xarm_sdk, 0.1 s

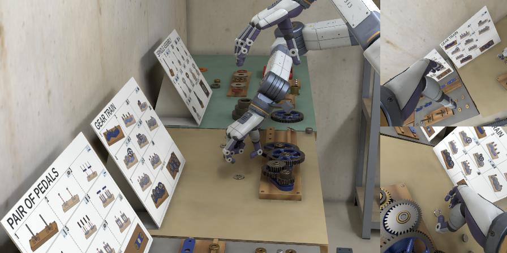R 511 32 55, 0 0 -100, 84 54 0, 29, tips 16 17 107, 15 79 113, 6 44 74, -10 40 65, -21 39 59. L 440 337 417, 0 0 -100, -100 0 0, 96, tips 15 12 123, 21 -106 124, 4 -106 125, -13 -107 122, -28 -104 102. Base. Camera 415 1651 727, 14 -93 -33, -99 -14 -2
right.set_servo_cartesian([511.0, 32.2, 55.4, -179.9, 0.0, 123.0])
right.set_gripper_position(256)
right.move_thumb(15.7, 17.4, 107.3)
right.move_index(15.5, 78.6, 112.6)
right.move_middle(5.9, 43.8, 73.8)
right.move_ring(-9.8, 39.8, 65.3)
right.move_little(-21.2, 39.0, 59.0)
left.set_servo_cartesian([440.3, 336.8, 417.4, 180.0, 0.0, -90.0])
left.set_gripper_position(850)
left.move_thumb(15.1, 12.0, 123.1)
left.move_index(21.1, -105.7, 124.2)
left.move_middle(4.0, -106.2, 125.3)
left.move_ring(-12.5, -106.9, 121.5)
left.move_little(-28.1, -104.4, 102.2)
base.move(0.0, 0.0, 0.0)

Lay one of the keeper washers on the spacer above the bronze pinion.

right.set_servo_cartesian([520.8, 25.5, 39.2, -179.9, 0.1, 124.3])
right.set_gripper_position(228)
right.move_thumb(15.7, 19.5, 106.8)
right.move_index(16.1, 74.1, 107.8)
right.move_middle(5.9, 43.2, 72.6)
right.move_ring(-9.8, 40.8, 64.5)
right.move_little(-21.3, 39.6, 59.0)
left.set_servo_cartesian([440.0, 337.0, 417.3, 180.0, 0.0, -90.0])
